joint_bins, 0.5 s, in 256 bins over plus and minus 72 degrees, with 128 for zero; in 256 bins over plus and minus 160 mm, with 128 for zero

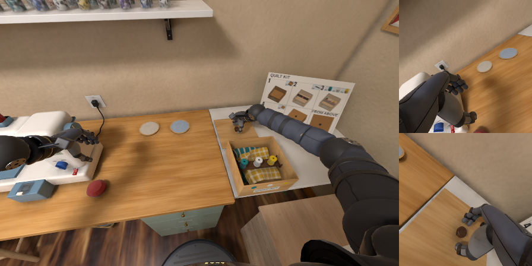R joints 59 40 -72 64 51 -44 32, 689 -309 46, 0 0 -100, 100 0 0, 47, tips 15 16 124, 24 78 125, 6 78 125, -10 41 66, -22 39 59. L joints 33 84 -39 126 53 -51 53, 488 324 226, 13 -14 -98, -99 1 -14, 54, tips 15 -12 125, 21 -81 125, 4 -81 125, -13 -82 122, -28 -84 109. Torso joints 698. Base. Head -8 48. Camera 129 -11 658, 66 -9 -74, -14 -99 0

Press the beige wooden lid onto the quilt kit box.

127 127 128 125 128 130 127 98 128 134 128 128 122 128 128 122 128 128 128 128 128 128 128 128 128 128 128 128 128 128 144 128 128 128 128 128 128 128 128 128 128 128 128 128 128 128 128 128 128 128 128 128
